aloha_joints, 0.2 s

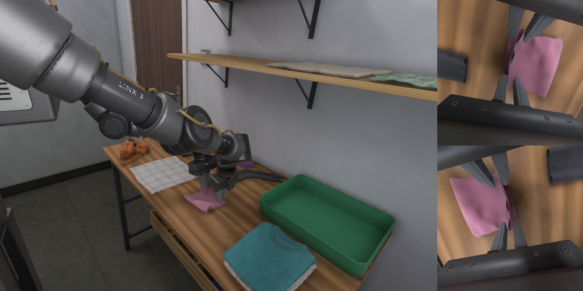R joints 49 -6 -42 23 -54 -44 -21, 576 -42 33, 0 18 -98, 98 21 4, 14. L joints 27 -9 -13 56 -26 -76 -37, 555 46 33, 7 -16 -98, -98 -21 -4, 14. Torso joints 935. Base. Camera 183 -663 585, 47 78 -41, 87 -49 5
[0.466, -0.153, -0.232, 0.977, -0.457, -1.324, -0.643, 0.13, 0.863, -0.096, -0.734, 0.394, -0.945, -0.766, -0.368, 0.13, 0.935, 0.000, 0.000, 0.000]

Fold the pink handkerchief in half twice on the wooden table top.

[0.462, -0.149, -0.243, 0.989, -0.453, -1.320, -0.640, 0.13, 0.857, -0.090, -0.745, 0.422, -0.944, -0.769, -0.355, 0.13, 0.935, 0.000, 0.000, 0.000]
